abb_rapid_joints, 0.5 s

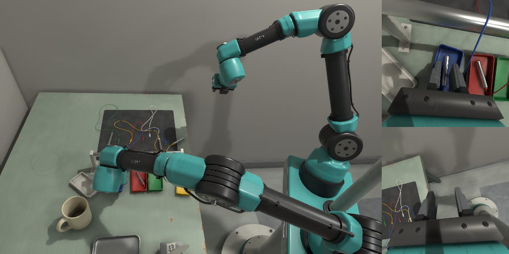R joints -5 23 104 116 -63 110, 555 -303 237, 20 -54 -82, -94 -34 -1, 40. L joints 0 65 54 18 50 99, 835 167 33, 22 -55 -81, -93 -37 0, 20. Camera 496 637 896, 12 -70 -71, -95 -28 12
T_ROB_R: MoveAbsJ [-4.7,23.1,104.3,115.7,-62.5,110.3], vmax, fine, tool0;
T_ROB_R: g_MoveTo 39.8;
T_ROB_L: MoveAbsJ [-0.2,64.7,54.1,18.3,49.7,99.3], vmax, fine, tool0;
T_ROB_L: g_MoveTo 20.4;

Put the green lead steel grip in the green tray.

T_ROB_L: MoveAbsJ [-2.1,57.7,53.9,15.6,51.4,108.9], vmax, fine, tool0;
T_ROB_L: g_MoveTo 48.4;
